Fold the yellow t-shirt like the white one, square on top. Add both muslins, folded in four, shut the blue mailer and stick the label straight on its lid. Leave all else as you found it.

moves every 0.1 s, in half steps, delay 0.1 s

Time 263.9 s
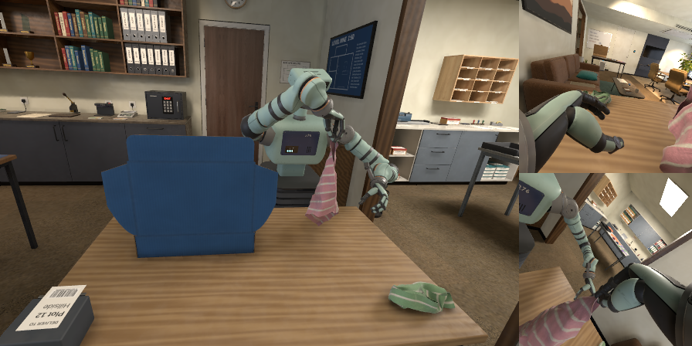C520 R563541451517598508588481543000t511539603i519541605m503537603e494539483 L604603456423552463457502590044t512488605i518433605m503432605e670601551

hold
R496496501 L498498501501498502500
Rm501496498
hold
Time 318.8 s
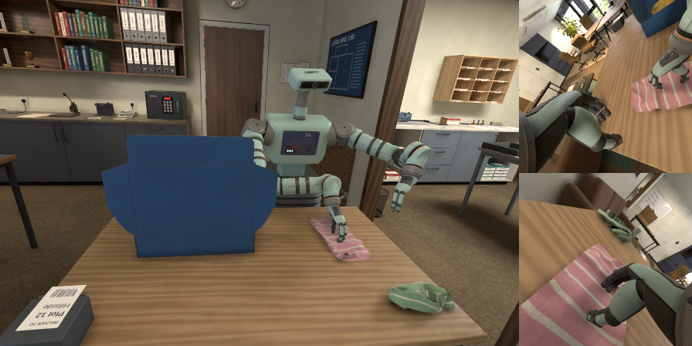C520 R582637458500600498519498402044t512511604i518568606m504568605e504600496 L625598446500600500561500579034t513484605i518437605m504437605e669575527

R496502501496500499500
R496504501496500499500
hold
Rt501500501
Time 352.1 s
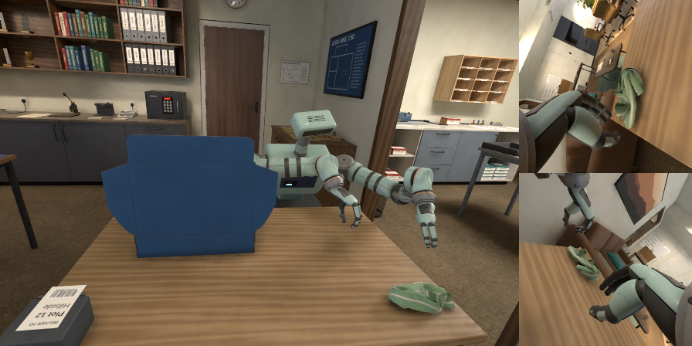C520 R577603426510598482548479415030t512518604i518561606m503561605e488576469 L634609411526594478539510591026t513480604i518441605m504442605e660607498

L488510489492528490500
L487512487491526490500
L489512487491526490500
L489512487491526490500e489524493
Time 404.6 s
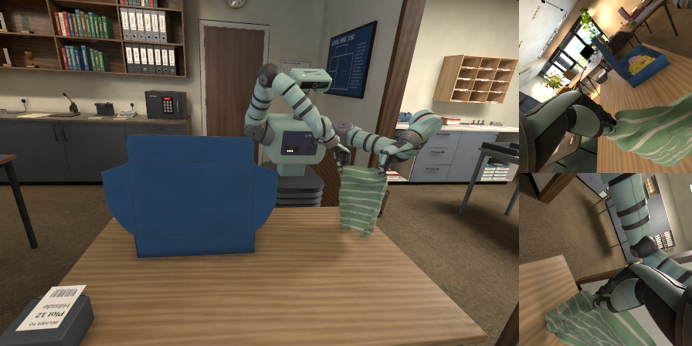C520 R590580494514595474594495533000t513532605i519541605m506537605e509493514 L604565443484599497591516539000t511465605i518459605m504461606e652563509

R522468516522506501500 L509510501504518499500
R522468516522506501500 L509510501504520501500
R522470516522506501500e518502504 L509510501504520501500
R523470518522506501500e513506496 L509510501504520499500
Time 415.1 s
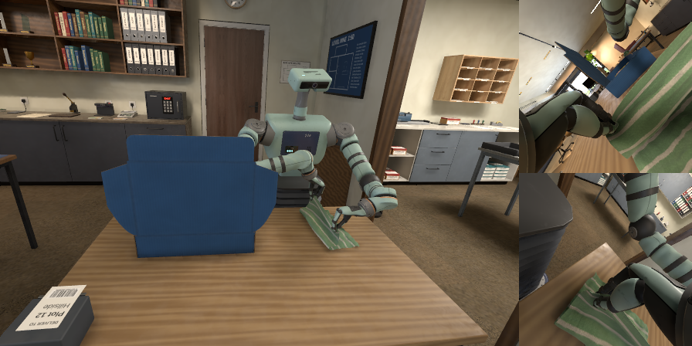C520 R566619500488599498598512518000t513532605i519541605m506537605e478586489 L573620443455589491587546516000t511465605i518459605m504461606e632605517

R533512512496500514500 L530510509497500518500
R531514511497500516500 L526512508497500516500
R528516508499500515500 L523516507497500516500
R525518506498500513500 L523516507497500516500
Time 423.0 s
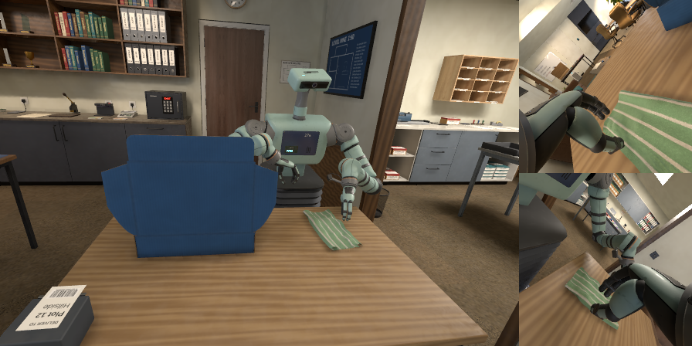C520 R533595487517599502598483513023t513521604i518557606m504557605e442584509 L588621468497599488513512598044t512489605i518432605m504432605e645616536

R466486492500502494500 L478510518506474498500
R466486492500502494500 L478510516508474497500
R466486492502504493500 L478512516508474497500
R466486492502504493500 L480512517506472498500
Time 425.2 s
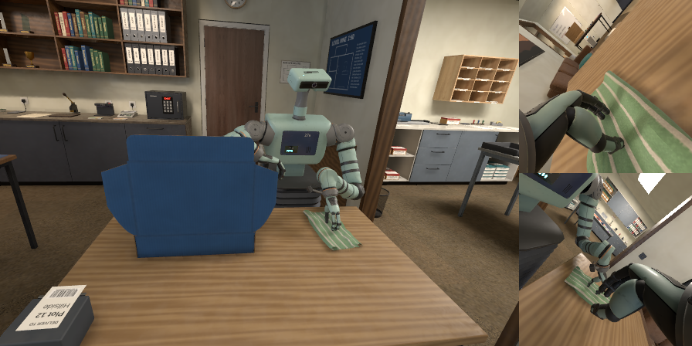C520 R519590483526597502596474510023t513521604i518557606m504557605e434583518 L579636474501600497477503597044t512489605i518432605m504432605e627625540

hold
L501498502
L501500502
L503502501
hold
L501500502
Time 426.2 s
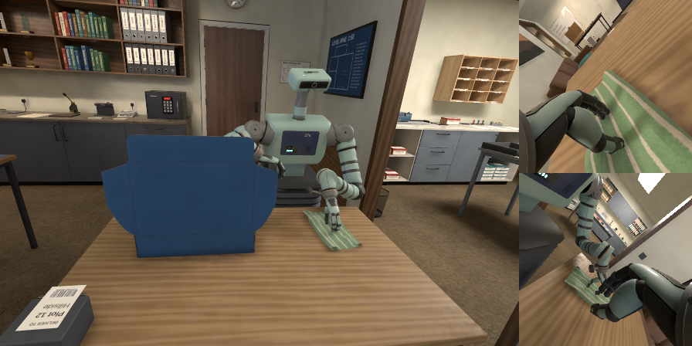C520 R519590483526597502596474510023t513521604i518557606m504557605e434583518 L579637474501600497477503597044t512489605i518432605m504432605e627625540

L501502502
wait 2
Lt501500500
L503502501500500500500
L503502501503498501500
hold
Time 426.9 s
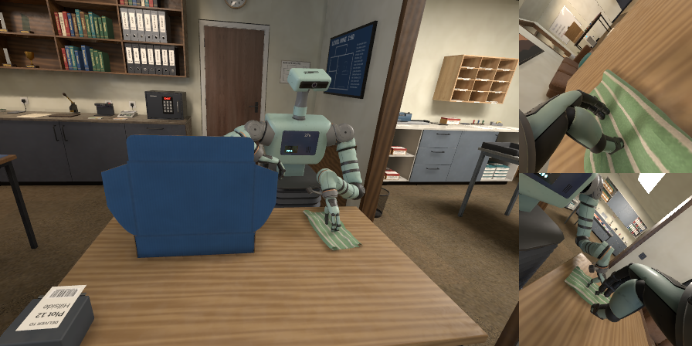C520 R519590483526597502596474509023t513521604i518557606m504557605e434583518 L579637474501600497477503597044t512489604i518432605m504432605e627625540

Lt501500500
hold
L503504503
Lt502500500
L501502502
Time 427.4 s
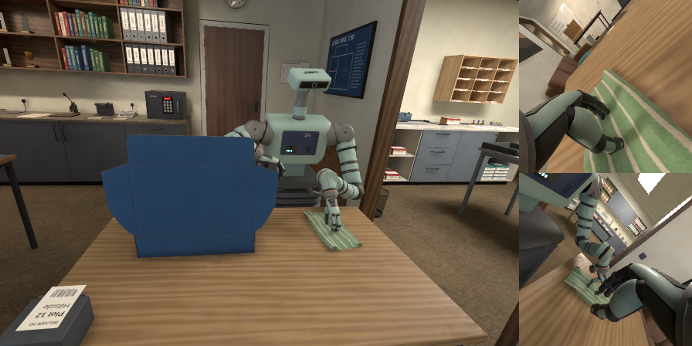C520 R519590484526597502596474510023t513521604i518557606m504557605e434583518 L580638474500600499476502597044t513489604i518432605m504432605e627625540

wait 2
Lt501499501i500502500m500502500
Lt500495500i500505500m500505500
hold
L503504501i500505500m500505500
Lt501495500i500505500m500505500
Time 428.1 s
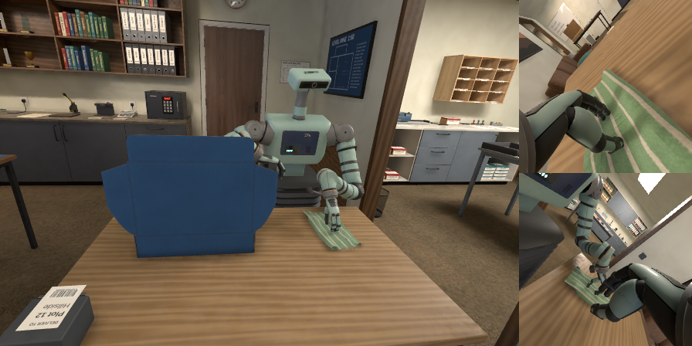C520 R519590484526597502596474510023t513521604i518557606m504557605e434583518 L579637474500600499476501597040t512488604i518436605m504436605e627625540

Li500505500m500505500
Li500505500m500505500
Lt501495500i500505500m500505500
Li500505500m500505500
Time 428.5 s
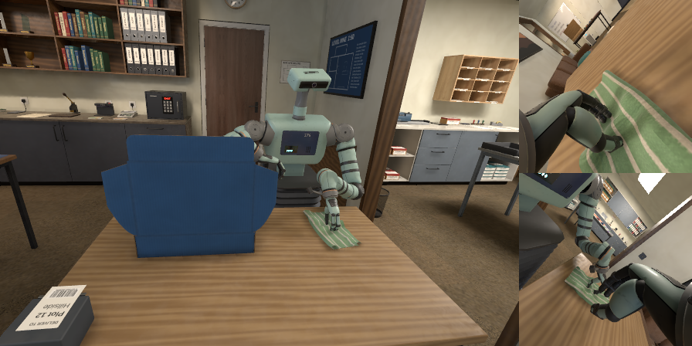C520 R519590484526597502596474510023t513521604i518557606m504557605e434583518 L579637474500600499476501597033t512487604i518441605m504441605e627625540

Lt501495500i500505500m500505500
L503502501t500494500i500506500m500505500
Li500506500m500505500
L503504501t500494500i500506500m500505500
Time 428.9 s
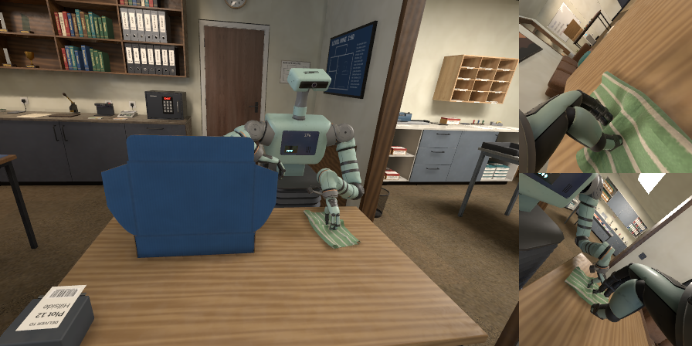C520 R519590484526597502596474510023t513521604i518557606m504557605e434583518 L579637474500600499476501597025t512485605i518447606m504447605e627625540

Lt500494500i500506500m500505500
Lt501493500i500506500m500505500
Lt501493500i500507500m500505500
L503504501t501492500i500507499m500505500
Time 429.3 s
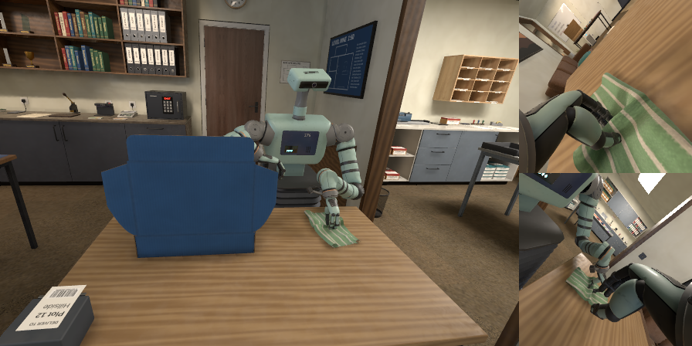C520 R519590484526597502596474510023t513521604i518557606m504557605e434583518 L579637474500600498476502597016t512481605i518453606m504453605e627625540

Lt500492500i500507498m500506500
Lt500497499i500506498m500506499
L503504501m500506500
Lt501487497i499505498m500502499
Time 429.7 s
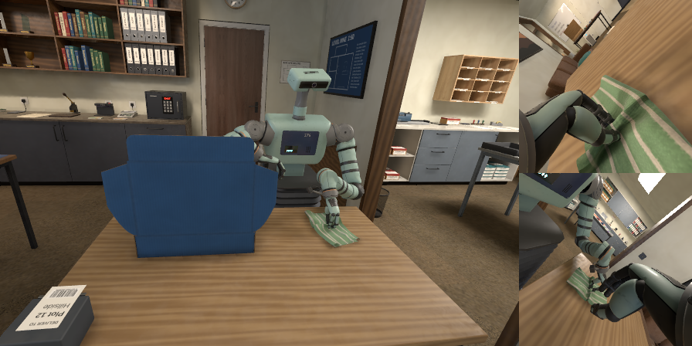C520 R519590484526597502596474510023t513521604i518557606m504557605e434583518 L579637474500600499476502597006t512478606i518460605m504459605e626625540

L503502501t502479494i498509496m500503497
Lt503473491i498513494m500504496
L503502501
L503504501m501505497
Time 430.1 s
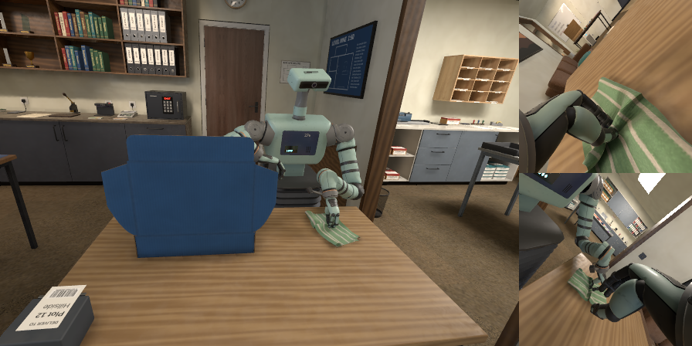C520 R519590483526597502596474510023t513521604i518557606m504557605e434583518 L579637474500600498476502597000t511474604i515461604m503460604e626625540

Lt503476491i499513493
hold
Lt503476491
Lm500506497
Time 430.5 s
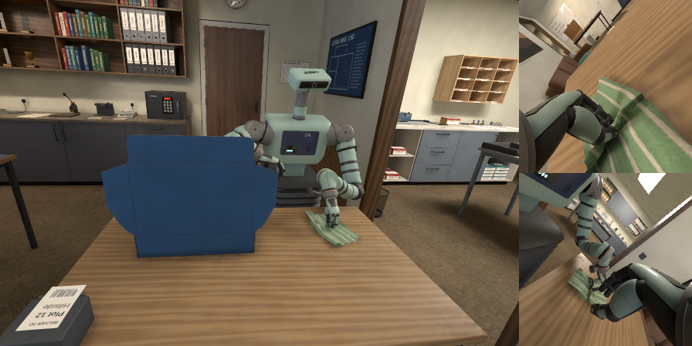C520 R519590484526597502596474510023t513521604i518557606m504557605e434583518 L579637474500600498476502597000t512473604i518461604m504460605e627625540

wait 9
L503502501
hold
L503504501
hold
hold
L503492501
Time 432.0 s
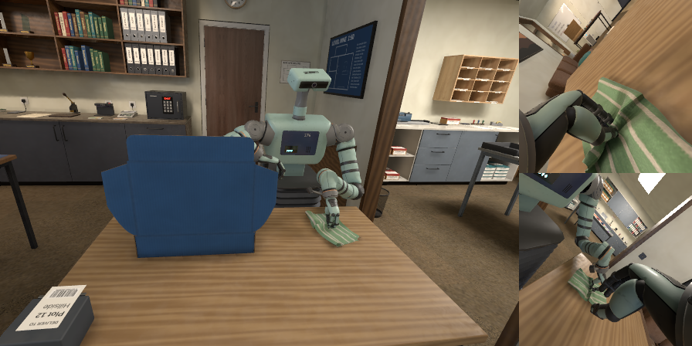C520 R519590484526597502596474510023t513521604i518557606m504557605e434583518 L579637474500600498476502597000t512473605i518461605m503460605e627625541

L503488501
L500484500
L501480502
L501478504
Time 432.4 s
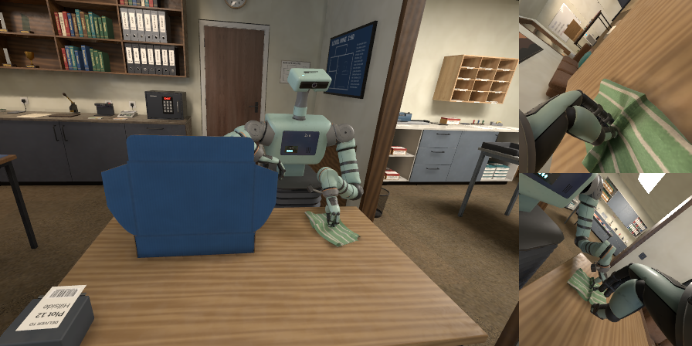C520 R519590483526597502596474510023t513521604i518557606m504557605e434583518 L579635474500600499476502597000t512473605i518461605m503459605e625626540

L501478502
L501472502
L501466502498502501500e497492484
L501464502497502499500e505486477
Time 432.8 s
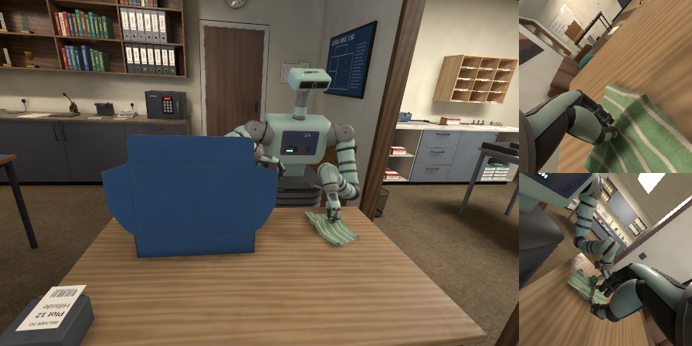C520 R519590483526597502596474510023t513521604i518557606m504557605e434583518 L579630474500600498476502597000t512473605i518461605m503459605e622626540

L501464502e494490481
L501464502e481496487
L501466502498500501500
L501478502
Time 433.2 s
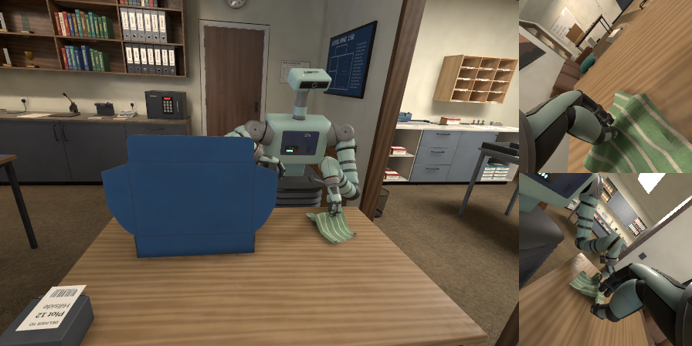C520 R519590483526597502596474510023t513521604i518557606m504557605e434583518 L579623474501600497477503597000t512473605i518461605m503459605e620624536

hold
hold
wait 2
L501496504
Le519490487
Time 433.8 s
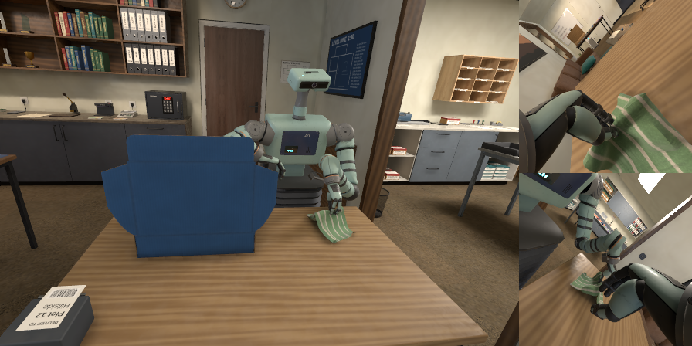C520 R519590483526597502596474510023t513521604i518557606m504557605e434583518 L579621474501600497477504597000t512473605i518461605m503459605e618624536

L501496502e552468466
Le576448450
Le584428441
Le580412438
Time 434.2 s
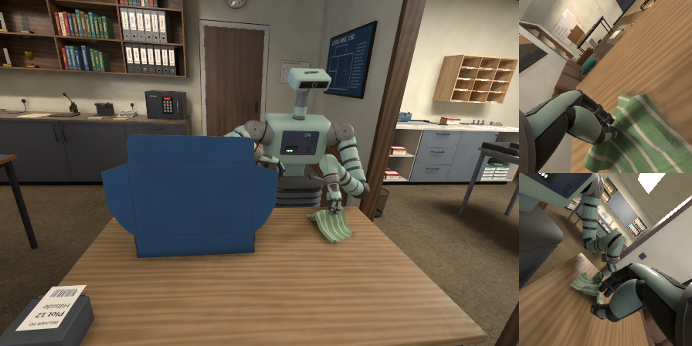C520 R519590483526597502596474509023t513521604i518557606m504557605e434583518 L579621474501600496477504597000t512473605i518461605m503459605e628618530

Le572398438
Le561388442
Le544388449
Le524426471
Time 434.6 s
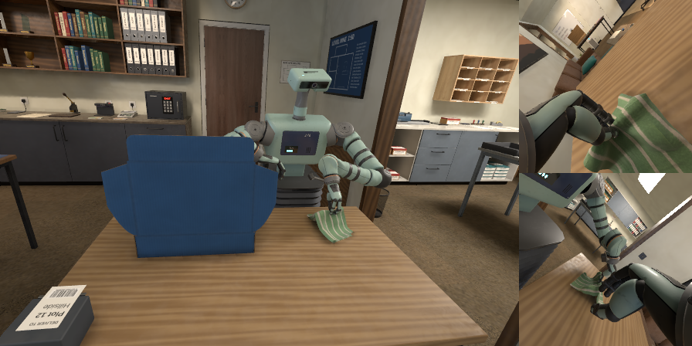C520 R519590483526597502596474509023t513521604i518557606m504557605e434583518 L579621474501600496477504597000t512473605i518461605m503459605e643597517

hold
hold
hold
R487496498500502500500 L503482501
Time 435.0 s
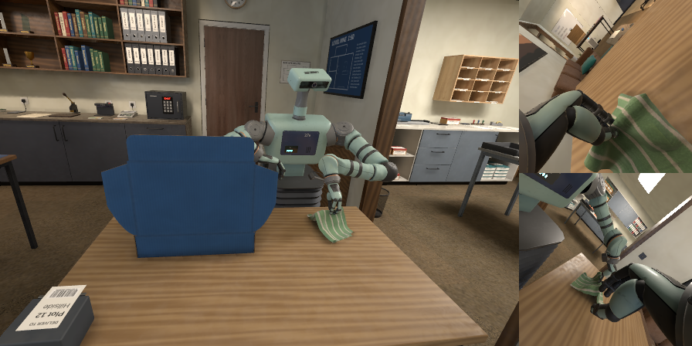C520 R519590483526597502596474510023t513521604i518557606m504557605e434583519 L579621474501600496477504597000t512473605i518461605m503459605e646588513

R473496494 L503466501500502500500
R468494494500504500500 L501460504
R468494492 L499462504500502500500
R468494492500504500500 L501462504497504499500
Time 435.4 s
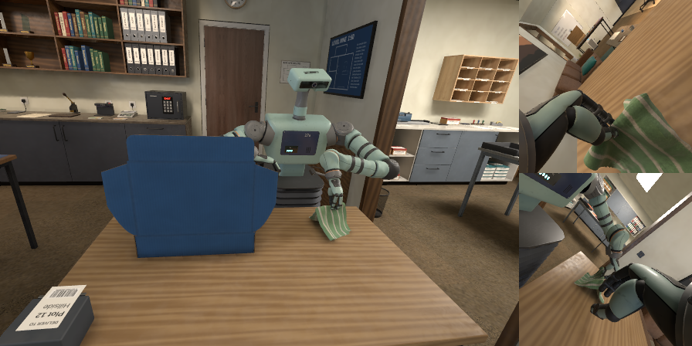C520 R513590482526597502596474507023t513521604i518557606m504557605e431582522 L579615474501600496478504597000t512473605i518461605m503459605e647584512

R468494492 L501462502
R468496492500504500500 L501460502
R468496494 L501460502500502500500
R468494494498504501500 L493458504500504500500
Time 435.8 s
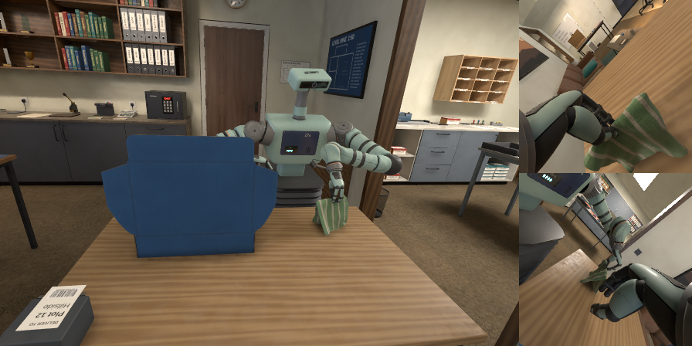C520 R506589479527596501596473505023t513521604i518557606m504557605e428580526 L579607474501600495479505598000t512473605i518461605m503459605e647578510

R471494495498504501500 L485456505498504501500
R471494495501504502500 L482454504
R470494493501504502500 L482454504497504499500
R473496494500504500500 L482454504
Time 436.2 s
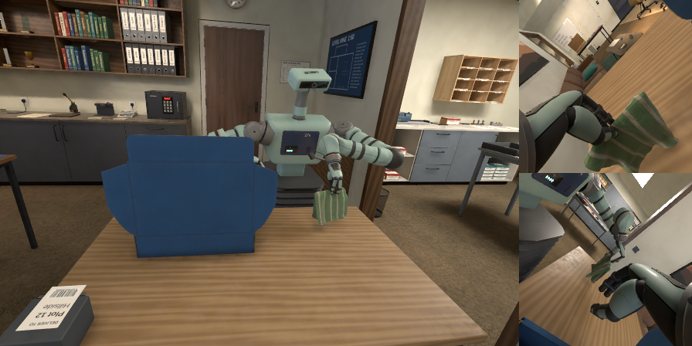C520 R499589477526597500597474502023t513521604i518557606m504557605e426578529 L576598474501600494482506598000t512473605i518461605m503459605e645570506

R473496494500506500500 L482454504498504501500e481472487
R471494495 L480454504498504501500
R471494495500504500500 L480454504498504501500e486456490
R471494495500506500500 L482454504498504501500e487446494
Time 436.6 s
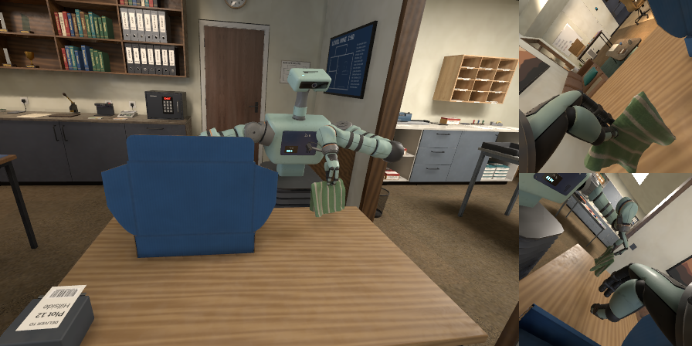C520 R492588475526596500596474499023t513521604i518557606m504557605e424576532 L571588475501600493485507599000t512473605i518461605m503459605e641562503

R473494496 L484458503
R485496499499502503500 L491472503500502500500
hold
R503496501
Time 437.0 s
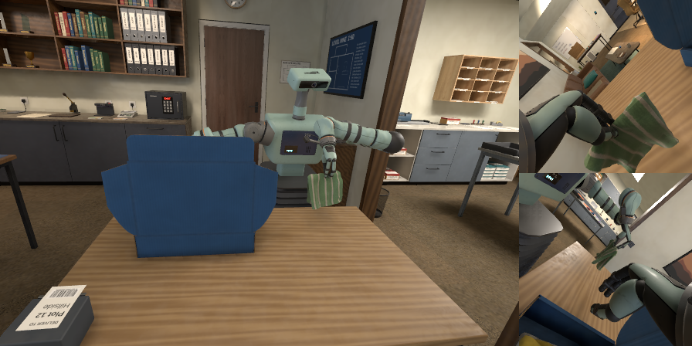C520 R487588474526597499596474496023t513521604i518557606m504557605e423574535 L568581475501600492487508599000t512473605i518461605m503459605e639552502

R503496501500500500500
hold
hold
hold
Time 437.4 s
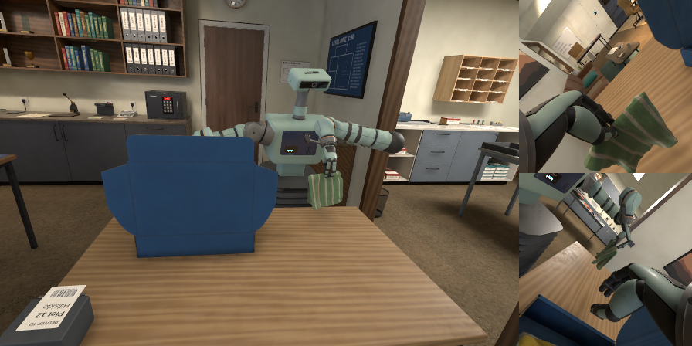C520 R487588474526597499596474496023t513521604i518557606m504557605e423574535 L568581475501600492487508599000t512473605i518461605m503459605e639552502

hold
hold
hold
hold
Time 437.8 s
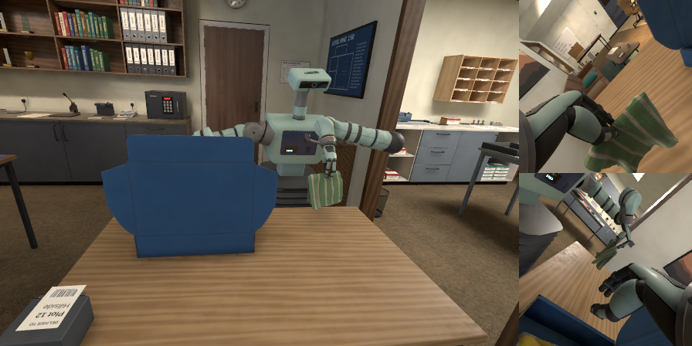C520 R487588474526597499596474496023t513521604i518557606m504557605e423574535 L568581475501600492487508599000t512473605i518461605m503459605e639552502

hold
B500496500
B500489500
B500481500
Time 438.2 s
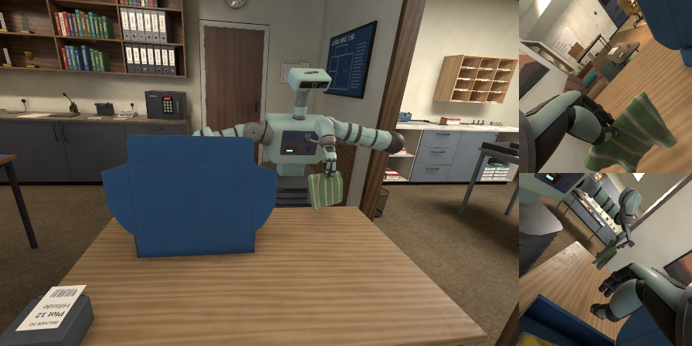C520 R487588474526597499597474496023t513521604i518557606m504557605e422574535 L568581475501600492487508599000t512473605i518461605m503459605e638552502

B500473500
B500465500
B499458500
B499452501
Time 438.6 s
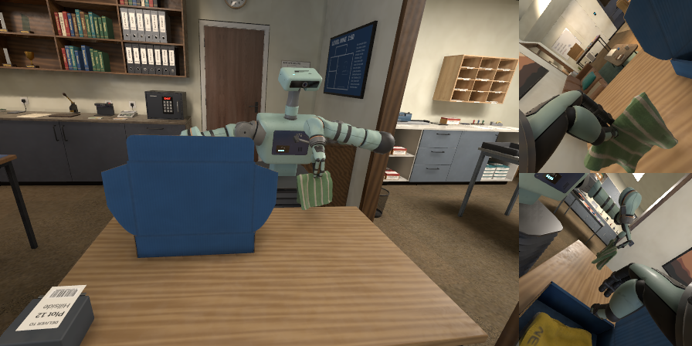C520 R474588472526597499597474496023t513521604i518557606m504557605e411574533 L555581473501600492487508599000t512473605i518461605m503459605e627552501

B500446501
B500441500
B499436500
B499433501
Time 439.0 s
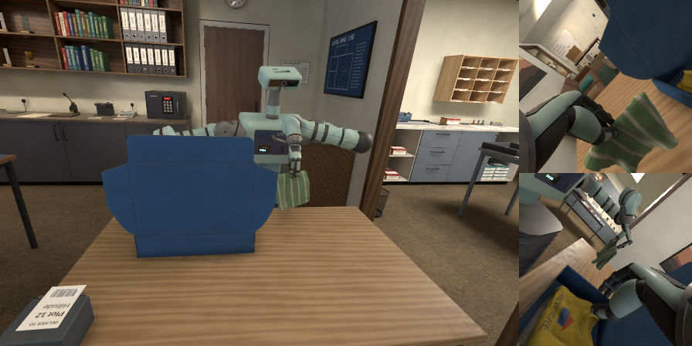C520 R450588469526597499597474496023t513521604i518557606m504557605e388574530 L531581470501600492487508599000t512473605i518461605m503459605e604552498

B500432501
B500431500
B499430500
B499431500
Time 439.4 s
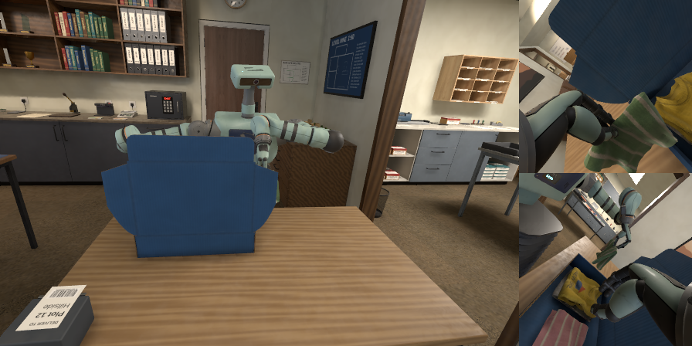C520 R419588466526597499596474496023t513521604i518557606m504557605e358574526 L500581466501600492487508599000t512473605i518461605m503459605e574552495

B500433500
B500435500
B499439501
B499444501
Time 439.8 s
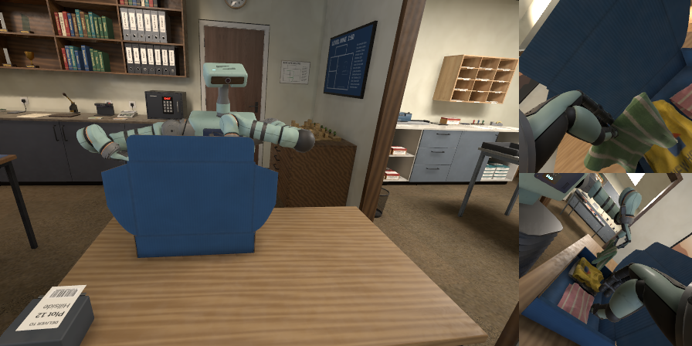C520 R390588462526597499596474496023t513521604i518557606m504557605e329574523 L471581463501600492487508599000t512473605i518461605m503459605e545552491

B500450500
B500456500
B500463500
B500470500
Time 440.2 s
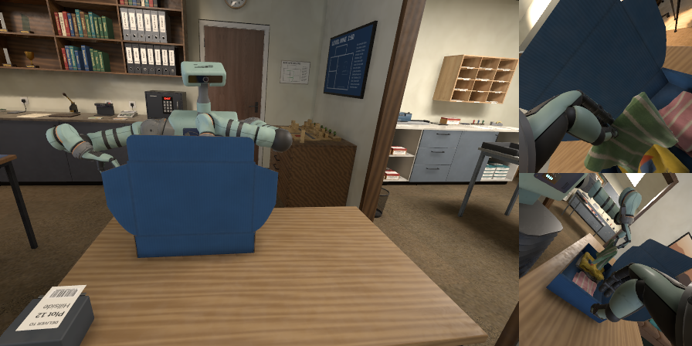C520 R369588459526597499596474496023t513521604i518557606m504557605e307574519 L450581460501600492486508599000t512473605i518461605m503459605e523552488

B500478500
B500486500
B500494500
hold
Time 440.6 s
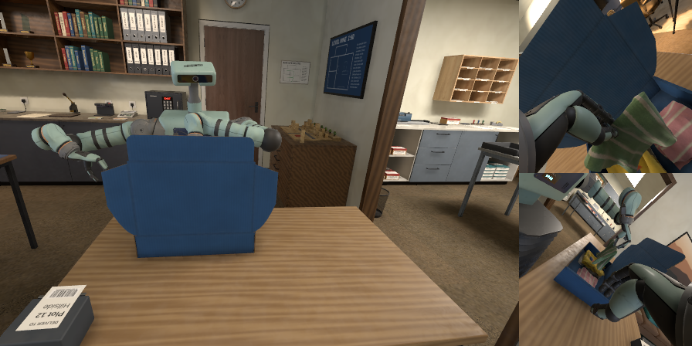C520 R360588458526597499596474496023t513521604i518557606m504557605e296574518 L441581459501600492487508599000t512473605i518461605m503459605e513552487

hold
hold
hold
hold
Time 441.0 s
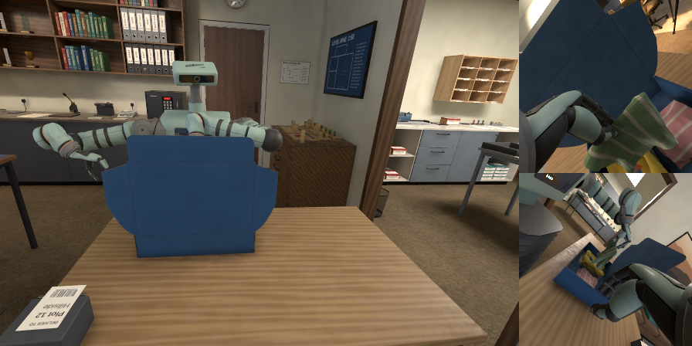C520 R361588458526597499597474496023t513521604i518557606m504557605e296574518 L442581459501600492486508599000t512473605i518461605m503459605e512552487

hold
R503496503
hold
hold
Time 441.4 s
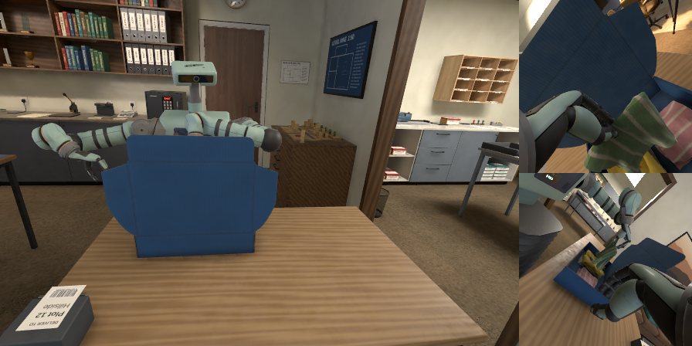C520 R361588458526597499596474496023t513521604i518557606m504557605e296574518 L442581459501600492486508599000t512473605i518461605m503459605e512552487

hold
hold
hold
hold
